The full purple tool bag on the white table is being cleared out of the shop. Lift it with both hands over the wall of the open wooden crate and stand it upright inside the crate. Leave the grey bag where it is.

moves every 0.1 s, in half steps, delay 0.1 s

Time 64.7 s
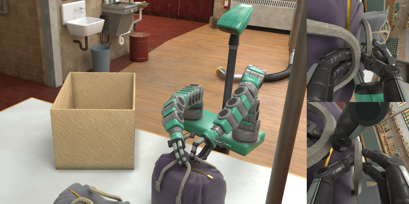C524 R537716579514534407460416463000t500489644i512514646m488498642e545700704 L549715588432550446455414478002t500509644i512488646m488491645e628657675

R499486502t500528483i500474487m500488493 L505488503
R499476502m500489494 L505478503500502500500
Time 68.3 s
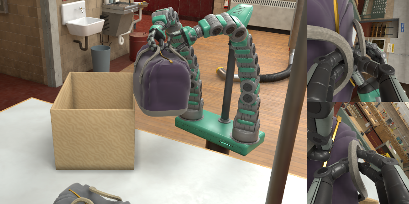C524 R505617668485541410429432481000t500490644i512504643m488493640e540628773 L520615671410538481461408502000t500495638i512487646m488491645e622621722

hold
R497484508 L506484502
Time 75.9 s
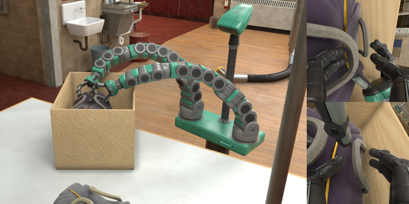C524 R408712740469547417420440496047t500467645i512530646m488531646e485666826 L424711738412548499452413511046t500532645i512469647m488470647e548669745

R513460520t500501500 L529474499
R512450522 L532460499
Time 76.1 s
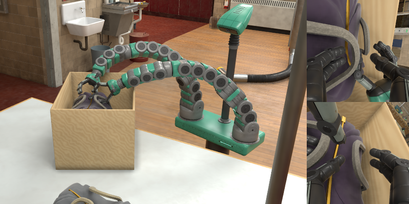C524 R409709742469547417420440496047t500467645i512530646m488531646e486665827 L426710738412548499452413512046t500532645i512469647m488469647e549667746

R514440523t500501500m500499500 L532452499
R512436526 L529446499
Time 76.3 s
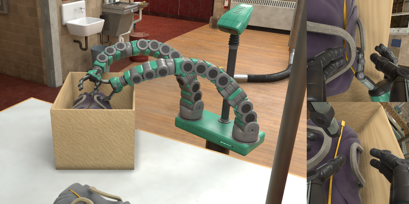C524 R411702745469547417420440496046t500468645i512530646m488531646e489660829 L431703738412548499453413512046t500532645i512469647m488469647e555662746

R509434527 L527440498
R508436524 L526438500
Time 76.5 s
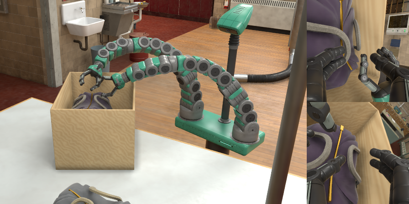C524 R412694748469547417420440496045t500468645i512531646m488531646e491656831 L434697738412548499452413511046t500532645i512469647m488469647e558658746

R509440520 L524438499
R507446519 L522444499
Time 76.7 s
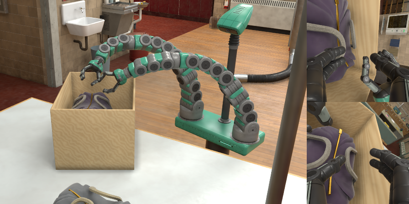C524 R413688750469547417420441496045t500468645i512531646m488531646e493653832 L436690738412548499452413511046t500532645i512469647m488469647e560655746

R504452517 L516452501
R504468509 L509468501
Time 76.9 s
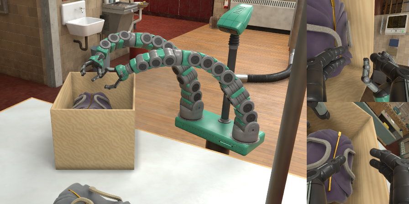C524 R413683752469547417420440496045t500468645i512531646m488531646e494651832 L438685738412548499452413511046t500532645i512469647m488469647e562652747

R502488504 L503486499
hold
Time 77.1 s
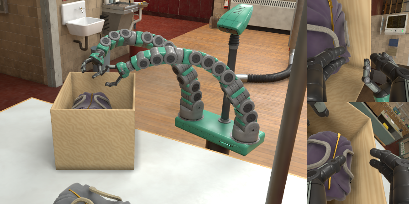C524 R414681753469547417420440496045t500468645i512531646m488531646e494650832 L439683738412548499452413512046t500532645i512469647m488469647e563652747

L500500500
hold
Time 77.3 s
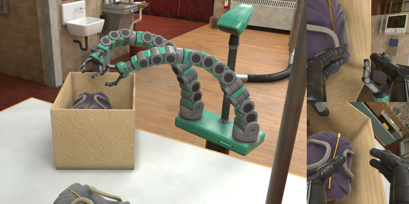C524 R414681753470547417420440496045t500468645i512531646m488531646e494650832 L439683738412548499452413511046t500532645i512469647m488469647e563652746

hold
hold
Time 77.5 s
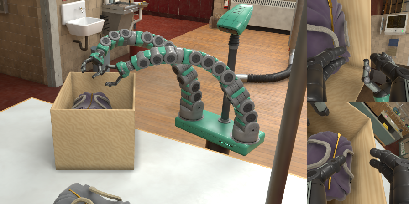C524 R414681753470547417420440496045t500468645i512531646m488531646e494650832 L439683738412548499452413512046t500532645i512469647m488469647e563652746

hold
hold
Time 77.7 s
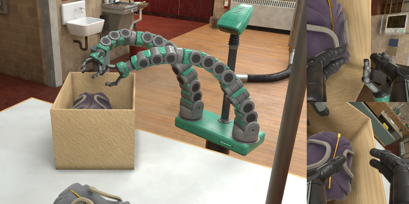C524 R414681753470547417420440496045t500468645i512531646m488531646e494650832 L439683738412548499452413511046t500532645i512469647m488469647e563652746

hold
hold
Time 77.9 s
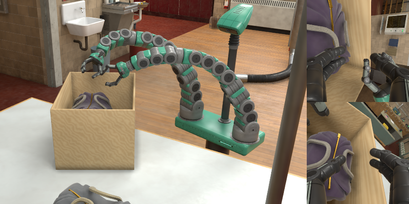C524 R414681753470547417420440496045t500468645i512531646m488531646e494650832 L439683738412548499452413512046t500532645i512469647m488469647e563652746

hold
hold
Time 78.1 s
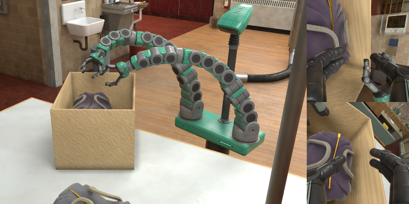C524 R414681753470547417420440496045t500468645i512531646m488531646e494650832 L439683738412548499452413512046t500532645i512469647m488469647e563652746

done
